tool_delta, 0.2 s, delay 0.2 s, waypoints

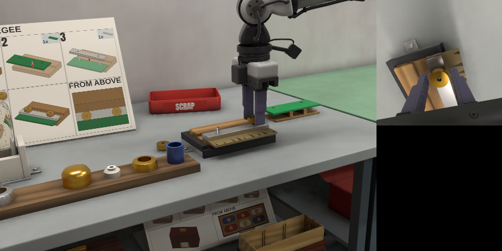R 127 267 863, 0 100 1, 36 1 -93, 37. Base. Camera 1128, -2 31 95, 100 5 0

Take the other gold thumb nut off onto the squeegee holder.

R500500500500500499479
